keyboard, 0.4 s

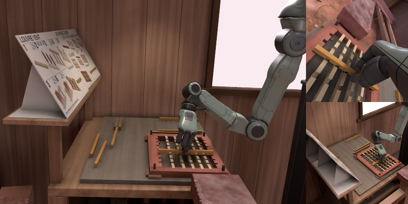R 161 521 1201, -18 98 1, -4 0 -100, 0, tips 20 43 149, 21 70 150, 8 53 85, -13 48 76. Base. Camera 592, 1 26 97, 100 -5 0

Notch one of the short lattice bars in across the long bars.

> f6
